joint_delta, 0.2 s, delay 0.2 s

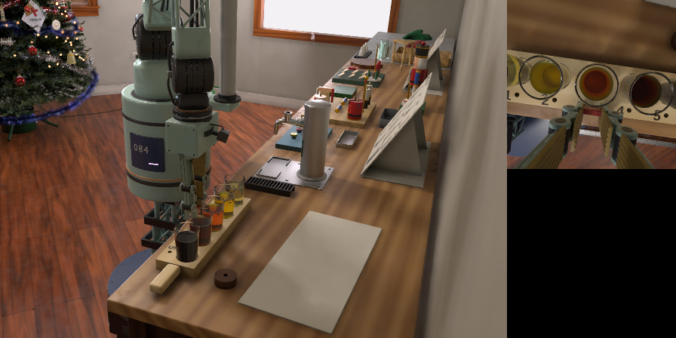R joints -38 39 135 1 6 -54, 448 331 867, 0 0 -100, 100 2 0, 26. Torso joints 160. Camera 1455 858 1489, -85 -32 -41, -36 93 4

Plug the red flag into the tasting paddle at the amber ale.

R500500500499500501518
